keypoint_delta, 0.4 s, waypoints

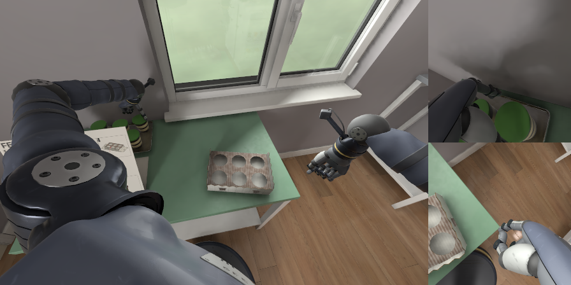R 312 499 255, -59 77 -26, 70 64 31, 0, tips 33 78 95, 29 109 121, 5 40 64, -10 37 59, -22 38 54. L -400 576 641, 0 100 0, 87 0 -50, 95, tips 15 9 124, 23 -99 126, 6 -104 125, -10 -40 66, -22 -39 60. Head 36 52. Camera 1436, 0 78 62, 100 0 0

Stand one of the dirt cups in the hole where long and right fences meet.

R500500500t500500500i500500500m500500501r500500500l500500500 L501524502487500508514500492t500488500i500506499m500512500r500500500l501501499 E500500
